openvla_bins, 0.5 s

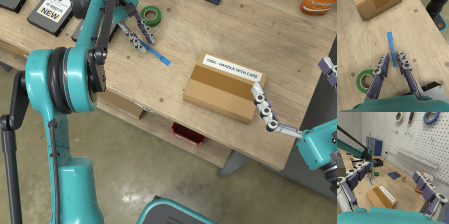R 206 -67 573, -35 -87 35, 93 -34 9, 116. L -67 -201 966, 44 58 68, -63 74 -23, 24. Camera 886, -1 -30 -96

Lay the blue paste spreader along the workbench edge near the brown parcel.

128 128 128 128 128 128 255 128 128 129 128 128 128 0
